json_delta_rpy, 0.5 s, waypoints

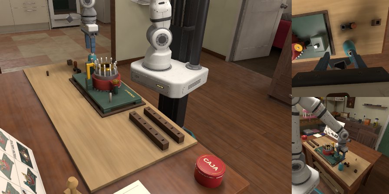R 339 -203 141, 0 1 -100, -30 -95 -1, 60. Camera 1035 734 527, -67 -55 -49, -65 75 5

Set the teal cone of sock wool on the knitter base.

{"arm": {"position": {"x": -27.0, "y": -32.2, "z": -17.8}, "rotation": {"roll": -0.4, "pitch": 0.2, "yaw": -0.4}}}
